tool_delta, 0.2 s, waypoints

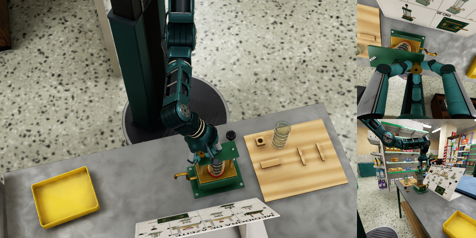R 17 1437 665, 0 100 0, -99 0 10, 22, tips 0 -20 151, 17 10 151, -16 9 151. Base. Camera 1668, -3 88 48, 100 4 0

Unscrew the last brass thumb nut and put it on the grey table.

R494503488500500503485t500509497i491494496m510493494 B500500500
